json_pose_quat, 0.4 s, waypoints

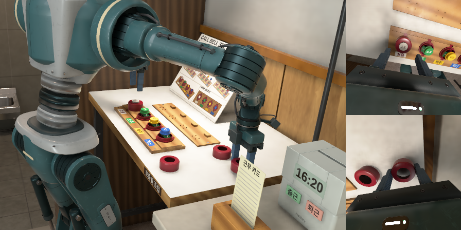R 320 -426 24, 0 1 -100, -34 -94 0, 58. L 365 115 117, 0 0 -100, -34 -94 0, 67. Base. Camera -568 -976 575, 67 64 -37, 71 -70 7
{"right": {"position": [0.320, -0.426, 0.024], "rotation": [0.002, -0.985, 0.172, 0.002], "gripper": 0.058}, "left": {"position": [0.365, 0.115, 0.117], "rotation": [0.001, -0.985, 0.172, 0.000], "gripper": 0.067}, "base": [0.000, 0.000, 0.000]}

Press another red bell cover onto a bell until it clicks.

{"right": {"position": [0.309, -0.367, 0.063], "rotation": [0.002, -0.985, 0.173, 0.001], "gripper": 0.049}, "left": {"rotation": [0.000, -0.985, 0.173, 0.001]}}
